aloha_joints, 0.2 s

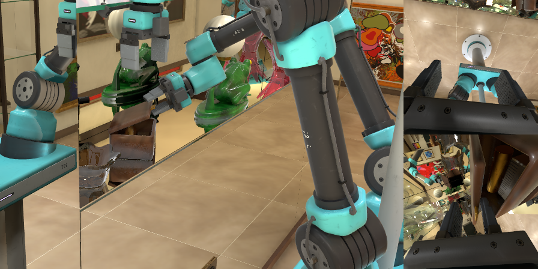R joints -8 29 98 69 30 -19, 662 -75 136, 53 73 -43, -25 -35 -90, 34. L joints -27 10 93 -18 87 30, 491 200 333, 0 0 -100, 0 -100 0, 94. Camera -198 1155 589, 46 -82 -34, -86 -51 6
[-0.476, 0.171, 1.626, -0.309, 1.512, 0.520, 1.00, -0.140, 0.503, 1.703, 1.212, 0.516, -0.327, 0.36]

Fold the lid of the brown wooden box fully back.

[-0.476, 0.171, 1.626, -0.309, 1.512, 0.520, 1.00, -0.174, 0.512, 1.625, 1.148, 0.519, -0.224, 0.36]
